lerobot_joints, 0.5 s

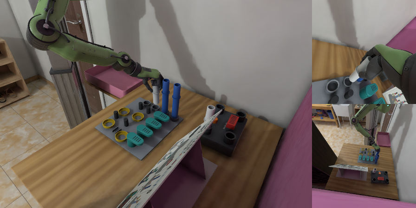R joints -38 49 107 -17 48, 348 -370 142, 26 -1 -97, 97 1 26, 24, tips 14 26 124, 24 65 126, 6 65 125, -10 41 58. Torso joints 899. Base. Camera 170 -1147 662, 18 77 -61, 97 -22 0
{"j1.pos": -38.1, "j2.pos": 48.9, "j3.pos": 107.0, "j4.pos": -17.1, "j5.pos": 48.4, "grip.pos": 25, "thumb_x.pos": 14.4, "thumb_y.pos": 25.6, "thumb_z.pos": 124.2, "index_x.pos": 24.1, "index_y.pos": 64.5, "index_z.pos": 125.9, "middle_x.pos": 5.9, "middle_y.pos": 65.5, "middle_z.pos": 124.8, "ring_x.pos": -10.1, "ring_y.pos": 41.1, "ring_z.pos": 57.8, "t1.pos": 899.5, "forward.pos": 0.0, "left.pos": 0.0, "turn_left.pos": 0.0}

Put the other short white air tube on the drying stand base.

{"j1.pos": -41.2, "j2.pos": 55.8, "j3.pos": 108.9, "j4.pos": -13.8, "j5.pos": 51.9, "grip.pos": 10, "thumb_x.pos": 16.7, "thumb_y.pos": 44.6, "thumb_z.pos": 118.7, "index_x.pos": 22.2, "index_y.pos": 53.3, "index_z.pos": 122.7, "middle_x.pos": 5.9, "middle_y.pos": 59.2, "middle_z.pos": 122.3, "ring_x.pos": -10.0, "ring_y.pos": 41.6, "ring_z.pos": 56.8, "t1.pos": 899.4, "forward.pos": 0.0, "left.pos": 0.0, "turn_left.pos": 0.0}
